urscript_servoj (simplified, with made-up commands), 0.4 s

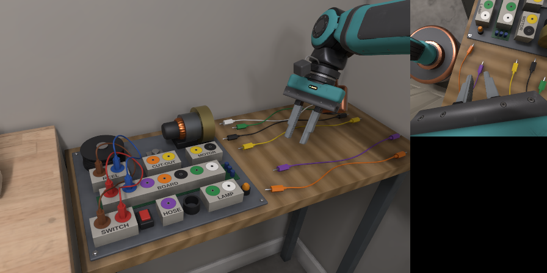R joints -1 0 110 20 88 45, 571 90 77, -30 34 -89, 74 67 0, 24. Camera 52 408 461, 80 -18 -57, -18 -98 5
servoj([-0.0251, 0.0013, 1.9278, 0.3522, 1.5330, 0.7922])
rq_move(198)

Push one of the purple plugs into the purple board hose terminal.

servoj([0.0540, -0.0099, 1.9869, 0.4569, 1.4448, 0.9441])
